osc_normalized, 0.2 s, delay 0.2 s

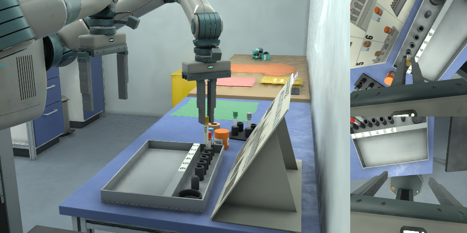R 442 25 229, 0 0 -100, 0 -100 0, 128. L 616 247 145, 0 1 -100, -63 -78 0, 15. Base. Camera 1104 -783 472, -48 84 -27, 87 49 -1

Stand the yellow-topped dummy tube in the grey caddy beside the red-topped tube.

[-0.002, 0.001, 0.001, 0.000, 0.000, 0.000, -1.00, 0.000, -0.001, 0.003, 0.000, 0.000, 0.000, 0.84, 0.000, 0.000, 0.000]
